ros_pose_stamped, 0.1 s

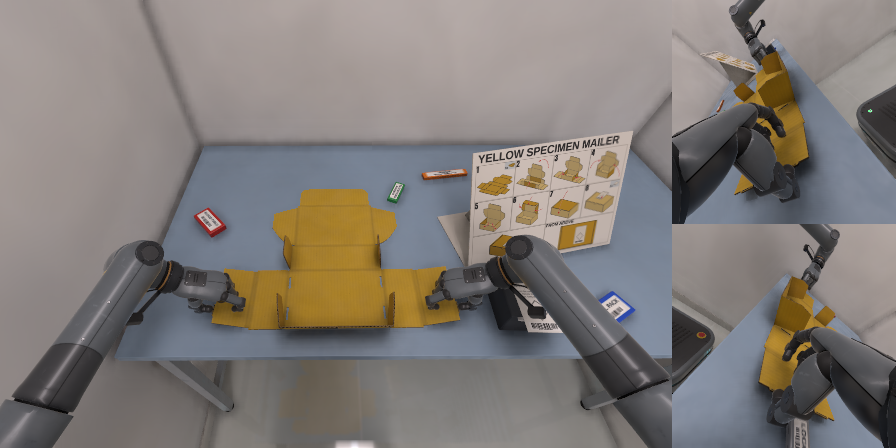R 458 -254 806, 1 10 -99, 9 99 10, 28, tips 18 15 109, 27 76 109, 6 44 75, -13 41 67. L 451 256 807, 2 -10 -99, -13 99 -11, 27, tips 17 -16 108, 27 -75 109, 6 -44 75, -13 -40 67. Base. Head 0 50. Camera 126 0 1493, 64 0 -77, 0 -100 0
right_pose: {position: {x: 0.4576, y: -0.2545, z: 0.8062}, orientation: {x: 0.047, y: 0.998, z: 0.052, w: 0.003}}
right_gripper: {position: 0.0280}
right_thumb: {thumb_x: 0.0182, thumb_y: 0.0151, thumb_z: 0.1088}
right_index: {index_x: 0.0266, index_y: 0.0755, index_z: 0.1094}
right_middle: {middle_x: 0.0056, middle_y: 0.0436, middle_z: 0.0746}
right_ring: {ring_x: -0.0131, ring_y: 0.0406, ring_z: 0.0667}
left_pose: {position: {x: 0.4507, y: 0.2564, z: 0.8069}, orientation: {x: -0.068, y: 0.996, z: -0.052, w: 0.009}}
left_gripper: {position: 0.0267}
left_thumb: {thumb_x: 0.0172, thumb_y: -0.0163, thumb_z: 0.1083}
left_index: {index_x: 0.0265, index_y: -0.0751, index_z: 0.1094}
left_middle: {middle_x: 0.0056, middle_y: -0.0439, middle_z: 0.0749}
left_ring: {ring_x: -0.0131, ring_y: -0.0401, ring_z: 0.0667}
base: {forward: 0.0000, left: 0.0000, turn_left: 0.000}
head: {pan: 0.001, tilt: 0.872}

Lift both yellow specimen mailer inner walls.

right_pose: {position: {x: 0.4566, y: -0.2422, z: 0.8131}, orientation: {x: 0.045, y: 0.997, z: 0.060, w: 0.001}}
right_gripper: {position: 0.0112}
right_thumb: {thumb_x: 0.0187, thumb_y: 0.0258, thumb_z: 0.1042}
right_index: {index_x: 0.0269, index_y: 0.0755, index_z: 0.1095}
right_middle: {middle_x: 0.0056, middle_y: 0.0436, middle_z: 0.0745}
right_ring: {ring_x: -0.0132, ring_y: 0.0406, ring_z: 0.0671}
left_pose: {position: {x: 0.4508, y: 0.2432, z: 0.8139}, orientation: {x: -0.067, y: 0.996, z: -0.061, w: 0.007}}
left_gripper: {position: 0.0108}
left_thumb: {thumb_x: 0.0189, thumb_y: -0.0258, thumb_z: 0.1039}
left_index: {index_x: 0.0265, index_y: -0.0759, index_z: 0.1101}
left_middle: {middle_x: 0.0056, middle_y: -0.0439, middle_z: 0.0752}
left_ring: {ring_x: -0.0131, ring_y: -0.0398, ring_z: 0.0661}
